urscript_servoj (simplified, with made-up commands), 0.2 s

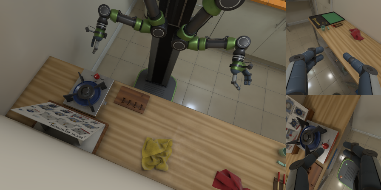R joints 80 -31 136 61 -92 75, 268 -430 245, 43 -30 -85, -85 -46 -27, 49, tips 0 -34 145, 12 33 147, -12 33 147. L joints 94 -26 137 65 -98 43, 239 518 309, 53 63 -57, 76 -65 0, 50, tips 0 34 145, 12 -33 147, -12 -33 147. Torso joints 814. Base. Camera 866 75 1190, -38 -9 -92, -33 94 4
right: servoj([1.3961, -0.5472, 2.3720, 1.0636, -1.6055, 1.3033])
right: rq_move(155)
right: set_thumb([0.000, -0.034, 0.145])
right: set_index([0.012, 0.033, 0.147])
right: set_middle([-0.012, 0.033, 0.147])
left: servoj([1.6347, -0.4568, 2.3850, 1.1372, -1.7179, 0.7462])
left: rq_move(155)
left: set_thumb([0.000, 0.034, 0.145])
left: set_index([0.012, -0.033, 0.147])
left: set_middle([-0.012, -0.033, 0.147])
set_torso([0.814])
set_base([0.000, 0.000, 0.0000])

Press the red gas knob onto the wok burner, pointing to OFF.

right: servoj([1.4369, -0.5668, 2.3755, 1.0832, -1.6270, 1.2658])
right: rq_move(153)
right: set_thumb([0.000, -0.033, 0.145])
right: set_index([0.012, 0.034, 0.147])
right: set_middle([-0.012, 0.034, 0.147])
left: rq_move(154)
left: set_index([0.012, -0.033, 0.146])
left: set_middle([-0.012, -0.033, 0.146])
set_base([0.000, 0.000, -0.0002])
